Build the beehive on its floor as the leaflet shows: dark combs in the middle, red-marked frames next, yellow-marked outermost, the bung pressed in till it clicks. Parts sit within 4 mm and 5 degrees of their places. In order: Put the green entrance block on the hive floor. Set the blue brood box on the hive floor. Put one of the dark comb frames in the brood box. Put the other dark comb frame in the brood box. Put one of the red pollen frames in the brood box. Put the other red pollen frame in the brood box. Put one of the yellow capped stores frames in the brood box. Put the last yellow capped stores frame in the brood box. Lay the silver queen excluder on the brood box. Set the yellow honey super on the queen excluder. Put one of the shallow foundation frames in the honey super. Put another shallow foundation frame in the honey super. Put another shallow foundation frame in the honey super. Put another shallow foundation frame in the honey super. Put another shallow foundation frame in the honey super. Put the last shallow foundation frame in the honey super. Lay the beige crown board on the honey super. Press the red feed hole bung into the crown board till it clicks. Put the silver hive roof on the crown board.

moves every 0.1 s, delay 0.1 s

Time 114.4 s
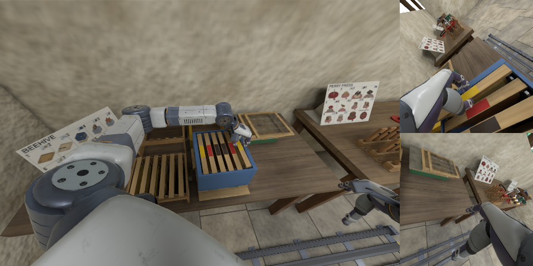C546 R610609280500600500558500581096t515488623i524606624m507607625r490540566l478539560e613606192 L548628352499600505401500486018t515469624i523436625m505436625r490457556l478458551e442580343 E536546

hold
hold
hold
hold
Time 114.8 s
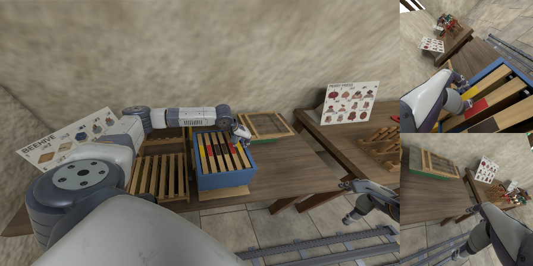C546 R610609280500600500558500581096t515488623i524606624m507607625r490540566l478539560e613606192 L548630352499600505401500486018t515469624i523436625m505436625r490457556l478458551e442580343 E536546

hold
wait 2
L499497500500500498500t501476491i499512496m500512495
L499498500500500496500t500491498i500505499m500505499
L498498499501501492500t500501500i500499500m500499500
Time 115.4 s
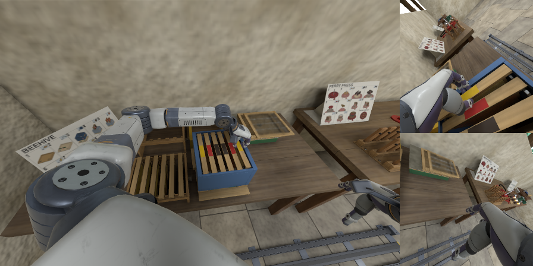C546 R610609280500600500558500581096t515488623i524606624m507607625r490540566l478539560e613606192 L548629352501600505401502486018t515470624i524436625m506436625r490457556l478458551e441580343 E536546

L498497498502501489500t500503500i499497500m500497500
L499497499502501487500t501503500i499496500
L500501500501500488500t500504500i500498500r500501501l500500501
L502503500501500491500t500502500i500499500r500502504l500501504
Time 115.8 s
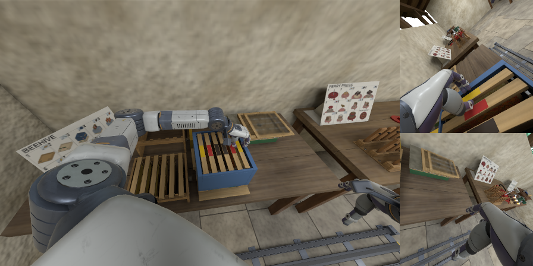C546 R611609280500600500558500581096t515488623i524606624m507607625r490540566l478539560e613606193 L548628352517598507402518488025t515473624i523433625m506433625r490457556l478458551e435582341 E536546

L503503500501500493500t500501500l500501503
L505502501r500502504l501503503
L505502501m501499500r500502503l501502503
L506501501r500501503
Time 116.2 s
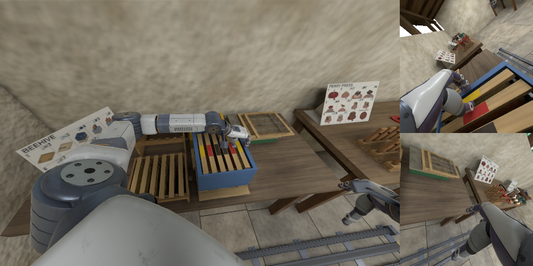C546 R610609280500600500558500581096t515488623i524606624m507607625r490540566l478539560e613606193 L550629352525597508404526488028t515476624i523433625m506433625r490459560l478460554e433584339 E536546

L505501500i501500500
L503500500t500499500r500500502l500500502
L501499500
L499497500500500502500t501498500r500500502
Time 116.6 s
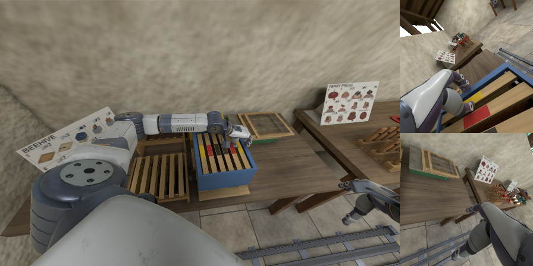C546 R611609280500600500558500581096t515488623i524606624m507607625r490540566l478539560e613606193 L551629353525597508404526488028t514476624i524433625m507432625r490460563l479461557e434585340 E536546

L498493500500500504500r500499501l500499501
L498487500499499503500r500499501
L499483500499498502500
L500485500498495503500r500500501
